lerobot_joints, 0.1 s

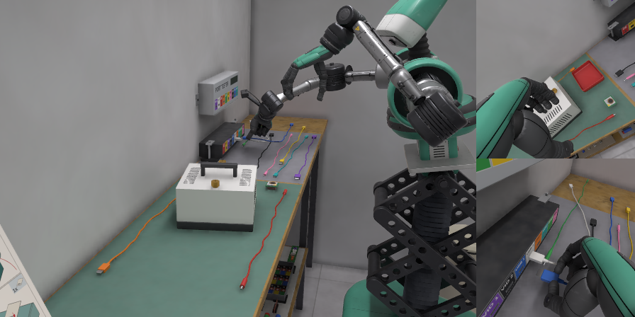R joints 95 20 -97 80 -134 100 -24, 636 -124 45, 44 4 -90, 7 -100 -1, 5, tips 18 33 107, 18 59 109, 7 45 63, -10 43 56, -22 42 51. L joints -30 84 85 131 94 -96 36, 373 332 308, 0 0 -100, -100 0 0, 61, tips 15 -9 125, 21 -85 126, 4 -85 125, -12 -86 122, -27 -87 110. Torso joints 192. Base. Camera 218 1621 538, 24 -92 -30, -97 -26 1
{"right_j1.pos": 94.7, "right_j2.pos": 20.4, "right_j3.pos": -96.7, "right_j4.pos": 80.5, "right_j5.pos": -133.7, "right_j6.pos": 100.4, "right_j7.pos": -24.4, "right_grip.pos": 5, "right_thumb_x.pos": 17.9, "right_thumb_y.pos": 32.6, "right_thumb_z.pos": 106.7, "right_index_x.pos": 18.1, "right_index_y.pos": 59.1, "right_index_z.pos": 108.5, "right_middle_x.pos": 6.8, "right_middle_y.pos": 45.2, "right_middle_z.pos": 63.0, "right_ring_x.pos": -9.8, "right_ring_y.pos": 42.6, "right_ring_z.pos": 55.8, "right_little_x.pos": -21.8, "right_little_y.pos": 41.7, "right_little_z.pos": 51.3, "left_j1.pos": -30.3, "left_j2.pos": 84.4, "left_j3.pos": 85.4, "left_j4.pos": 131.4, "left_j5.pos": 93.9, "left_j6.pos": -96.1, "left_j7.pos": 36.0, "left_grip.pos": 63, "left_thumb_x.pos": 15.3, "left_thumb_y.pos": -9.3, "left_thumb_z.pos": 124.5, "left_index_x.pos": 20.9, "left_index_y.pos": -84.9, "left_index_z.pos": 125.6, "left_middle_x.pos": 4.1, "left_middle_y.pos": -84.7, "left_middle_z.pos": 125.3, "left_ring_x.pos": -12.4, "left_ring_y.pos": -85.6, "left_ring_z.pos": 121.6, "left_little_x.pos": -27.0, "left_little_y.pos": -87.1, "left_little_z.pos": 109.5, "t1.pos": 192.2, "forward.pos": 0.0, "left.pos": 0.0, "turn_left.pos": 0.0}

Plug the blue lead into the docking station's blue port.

{"right_j1.pos": 93.6, "right_j2.pos": 17.0, "right_j3.pos": -96.9, "right_j4.pos": 73.3, "right_j5.pos": -133.9, "right_j6.pos": 98.6, "right_j7.pos": -24.9, "right_grip.pos": 0, "right_thumb_x.pos": 18.4, "right_thumb_y.pos": 42.6, "right_thumb_z.pos": 101.6, "right_index_x.pos": 20.2, "right_index_y.pos": 48.1, "right_index_z.pos": 102.4, "right_middle_x.pos": 6.8, "right_middle_y.pos": 44.5, "right_middle_z.pos": 62.6, "right_ring_x.pos": -10.7, "right_ring_y.pos": 42.5, "right_ring_z.pos": 55.7, "right_little_x.pos": -21.4, "right_little_y.pos": 41.7, "right_little_z.pos": 51.3, "left_j1.pos": -30.2, "left_j2.pos": 84.4, "left_j3.pos": 85.4, "left_j4.pos": 131.5, "left_j5.pos": 94.0, "left_j6.pos": -96.2, "left_j7.pos": 36.1, "left_grip.pos": 63, "left_thumb_x.pos": 15.4, "left_thumb_y.pos": -8.9, "left_thumb_z.pos": 124.5, "left_index_x.pos": 20.9, "left_index_y.pos": -84.4, "left_index_z.pos": 125.6, "left_middle_x.pos": 4.1, "left_middle_y.pos": -84.4, "left_middle_z.pos": 125.3, "left_ring_x.pos": -12.4, "left_ring_y.pos": -85.8, "left_ring_z.pos": 121.6, "left_little_x.pos": -27.0, "left_little_y.pos": -87.2, "left_little_z.pos": 109.5, "t1.pos": 192.2, "forward.pos": 0.0, "left.pos": 0.0, "turn_left.pos": 0.0}
